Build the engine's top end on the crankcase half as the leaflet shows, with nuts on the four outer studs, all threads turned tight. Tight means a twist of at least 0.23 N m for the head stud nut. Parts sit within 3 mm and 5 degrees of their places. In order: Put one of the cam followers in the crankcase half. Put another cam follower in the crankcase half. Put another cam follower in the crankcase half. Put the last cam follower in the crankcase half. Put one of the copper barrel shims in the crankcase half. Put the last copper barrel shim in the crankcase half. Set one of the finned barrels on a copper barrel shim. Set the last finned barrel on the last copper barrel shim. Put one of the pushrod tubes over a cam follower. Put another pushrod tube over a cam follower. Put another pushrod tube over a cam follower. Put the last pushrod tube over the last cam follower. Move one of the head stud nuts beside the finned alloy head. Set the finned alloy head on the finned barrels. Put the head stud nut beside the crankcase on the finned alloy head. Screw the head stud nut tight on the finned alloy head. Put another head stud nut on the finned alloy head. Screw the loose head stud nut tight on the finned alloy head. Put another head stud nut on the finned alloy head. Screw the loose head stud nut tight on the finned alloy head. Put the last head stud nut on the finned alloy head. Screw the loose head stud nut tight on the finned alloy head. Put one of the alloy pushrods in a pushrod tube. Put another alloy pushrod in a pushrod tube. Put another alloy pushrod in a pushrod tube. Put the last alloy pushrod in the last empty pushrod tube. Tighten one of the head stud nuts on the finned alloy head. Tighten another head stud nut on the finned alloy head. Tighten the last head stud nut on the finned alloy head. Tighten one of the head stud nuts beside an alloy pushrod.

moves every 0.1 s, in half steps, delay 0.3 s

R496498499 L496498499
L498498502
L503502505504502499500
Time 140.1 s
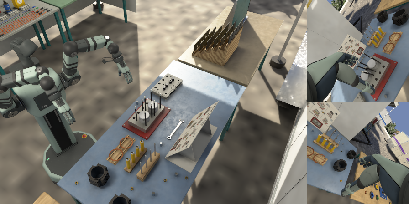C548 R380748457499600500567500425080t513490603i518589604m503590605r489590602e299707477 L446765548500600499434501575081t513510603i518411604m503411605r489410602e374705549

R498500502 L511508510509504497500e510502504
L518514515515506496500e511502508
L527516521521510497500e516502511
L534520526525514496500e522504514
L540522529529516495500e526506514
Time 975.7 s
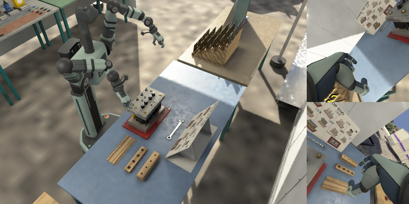C548 R454773496499600501561502421033t513508592i513570592m505537562r492534555e378701502 L505772647501600501418500557033t513492592i513430593m506464562r492466555e427691648

done
